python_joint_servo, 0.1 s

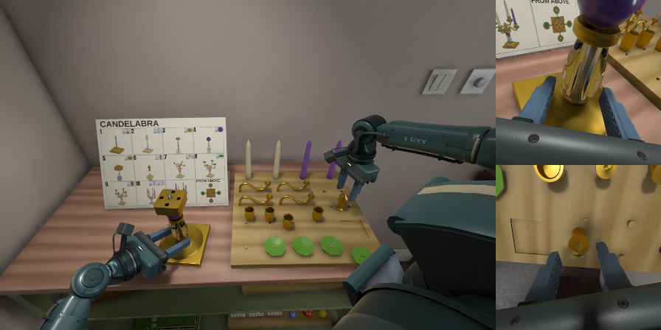R joints 93 97 -109 94 -92 74 -76, 318 -573 101, 0 0 -100, 96 -28 0, 43. L joints 27 9 -43 77 81 -40 118, 500 -102 50, 27 -90 -34, -96 -29 0, 54. Torso joints 484. Base. Head -35 37. Camera 100 -50 566, 65 -46 -61, -58 -81 0
right.servo_j([1.619, 1.693, -1.898, 1.640, -1.599, 1.297, -1.335])
right.gripper.move(0.043)
left.servo_j([0.471, 0.163, -0.756, 1.341, 1.411, -0.699, 2.055])
left.gripper.move(0.054)
torso.move(0.484)
base.move(0.000, 0.000, 0.000)
head.move(-0.619, 0.651)

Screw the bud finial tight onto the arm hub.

right.servo_j([1.577, 1.665, -1.936, 1.614, -1.591, 1.219, -1.330])
left.servo_j([0.470, 0.147, -0.756, 1.311, 1.420, -0.693, 2.026])
